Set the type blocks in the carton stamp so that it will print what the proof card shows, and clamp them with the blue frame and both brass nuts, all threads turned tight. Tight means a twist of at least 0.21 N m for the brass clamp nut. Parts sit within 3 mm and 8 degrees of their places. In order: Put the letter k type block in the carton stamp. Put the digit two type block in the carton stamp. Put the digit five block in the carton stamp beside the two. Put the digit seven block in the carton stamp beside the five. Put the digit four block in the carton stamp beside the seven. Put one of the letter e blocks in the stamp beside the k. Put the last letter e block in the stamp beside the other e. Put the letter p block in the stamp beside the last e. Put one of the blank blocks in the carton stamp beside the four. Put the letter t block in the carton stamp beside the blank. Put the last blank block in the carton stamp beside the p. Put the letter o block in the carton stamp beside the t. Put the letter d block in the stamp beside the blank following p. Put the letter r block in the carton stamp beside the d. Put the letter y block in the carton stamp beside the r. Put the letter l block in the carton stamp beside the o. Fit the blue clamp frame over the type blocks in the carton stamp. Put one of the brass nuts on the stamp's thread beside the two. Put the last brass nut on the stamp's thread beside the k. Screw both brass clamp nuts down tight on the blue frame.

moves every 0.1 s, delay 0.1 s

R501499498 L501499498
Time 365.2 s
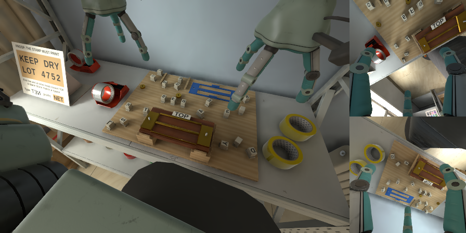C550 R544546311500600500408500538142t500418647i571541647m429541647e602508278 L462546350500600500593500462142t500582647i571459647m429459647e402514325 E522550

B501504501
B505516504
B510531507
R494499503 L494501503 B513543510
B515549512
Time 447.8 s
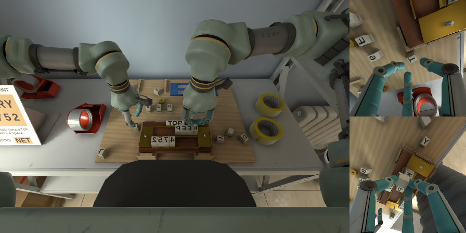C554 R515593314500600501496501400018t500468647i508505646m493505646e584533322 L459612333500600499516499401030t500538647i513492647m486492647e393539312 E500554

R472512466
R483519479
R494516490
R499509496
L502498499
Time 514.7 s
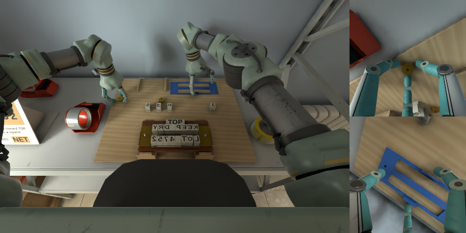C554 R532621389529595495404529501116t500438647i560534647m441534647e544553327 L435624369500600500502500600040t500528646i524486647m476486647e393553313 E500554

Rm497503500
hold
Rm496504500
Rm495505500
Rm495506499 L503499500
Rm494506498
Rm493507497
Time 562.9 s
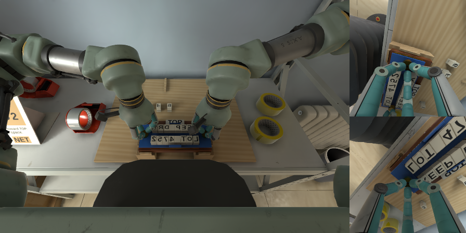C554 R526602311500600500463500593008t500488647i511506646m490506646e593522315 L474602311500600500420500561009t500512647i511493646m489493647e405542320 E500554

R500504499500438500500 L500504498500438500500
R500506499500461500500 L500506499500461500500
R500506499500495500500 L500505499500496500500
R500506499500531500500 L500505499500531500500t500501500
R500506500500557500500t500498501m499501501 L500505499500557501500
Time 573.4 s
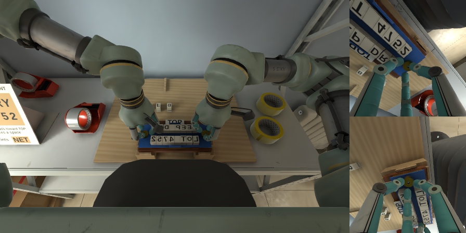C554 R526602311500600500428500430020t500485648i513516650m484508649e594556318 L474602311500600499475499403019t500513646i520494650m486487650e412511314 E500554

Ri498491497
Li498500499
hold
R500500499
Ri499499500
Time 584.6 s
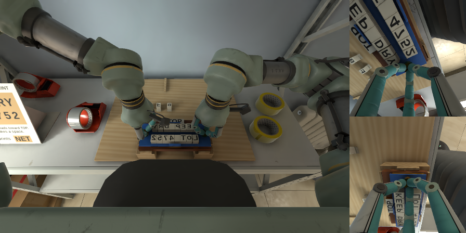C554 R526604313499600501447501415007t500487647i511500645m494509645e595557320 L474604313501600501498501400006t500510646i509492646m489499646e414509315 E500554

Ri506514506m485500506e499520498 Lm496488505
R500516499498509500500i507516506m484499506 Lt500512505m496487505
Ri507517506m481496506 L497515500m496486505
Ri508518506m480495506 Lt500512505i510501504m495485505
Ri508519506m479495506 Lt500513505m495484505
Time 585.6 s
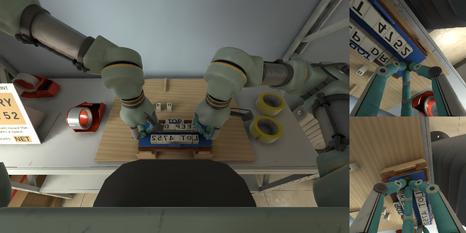C554 R526603312499600500429500430010t500487647i508510647m488505647e594560319 L474603313500600500476500403015t500515648i516495649m491488647e414507314 E500554

Ri503499501m499498499 Lt500493497i493499497m500507499
Ri495488497m501500499 Lt500490496i492501496m503512497
Rt500499500i493485495m504500498 L500498497t500491496i493499497m504513497
Ri495488496m509505498 Lt500495498m503508498
Rm509504498 Li498499500
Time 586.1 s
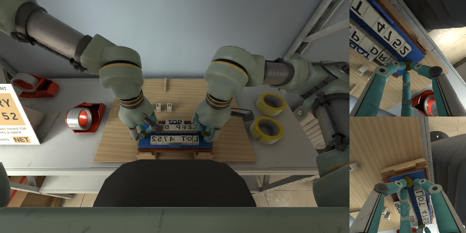C554 R526602311499600500428499430018t500488647i513513649m479502649e594559318 L474602311500600500475500403013t500515648i513495647m488490648e414507313 E500554

R500499500t500496500i502499499m504505498 L500498500t500503499i503498500m497500499
R501492499t500488500i510505500m494507499 L499492499t500512499i511494500m489494499
R502484499500498500500t500480500i517510500m485511500 L497484499500499500500t500520500i518490500m482490500
R508473500501493500500t500479500i519511500m482512500 L491474500500493500500t500522500i519489500m481489500
R516466502501486500500 L483467502500486500500i514492500m486492500
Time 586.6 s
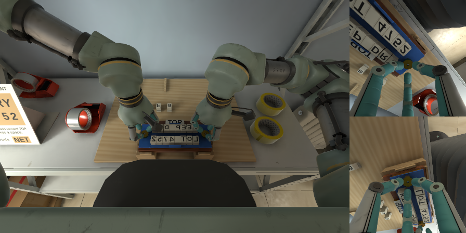C554 R526601311499600499428499430028t500477647i519511647m481511647e594558318 L473600311500600499475499403028t500523646i519489646m481489646e413505311 E500554

R529463506500477500500 L471464506500476500500e466483469
R540464508500470500500i504502500 L461464508500470500500t500502500
R544468509500469500500t500499500 L456468509500469500500
R542472508500472500500m499500500 L458473507500473500500
R534478506500479500500 L466479506500480500500
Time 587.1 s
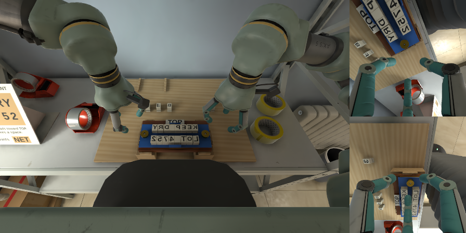C554 R538587313499600500453500412059t500463647i533519647m468519647e607545311 L462587315501600500507500400059t500538646i532481646m467481646e399499299 E500554

R525484505500486499500 L474485505500487501500
R515490502 L485491503500493501500
R507495501500497499500
hold
hold
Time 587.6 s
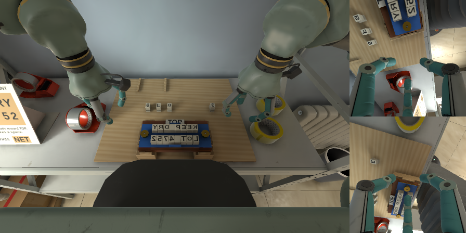C554 R549580316500600500472500404060t500462647i533519647m467519647e615538303 L451581317501600500526499403059t500538646i533481646m467481646e390499291 E500554

hold
hold
hold
hold
R500499498
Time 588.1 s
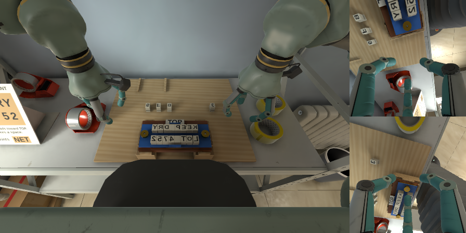C554 R549580316500600500472500404060t500462647i533519647m467519647e615538303 L451581317500600500526500403059t500538646i533481646m467481646e390499291 E500554

hold
hold
hold
hold
hold
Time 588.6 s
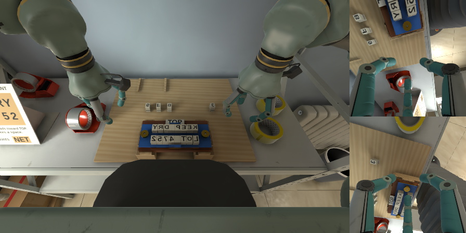C554 R549580315500600500472500404060t500462647i533519647m467519647e615538303 L451581317500600500526500403059t500538646i533481646m467481646e390499291 E500554

done
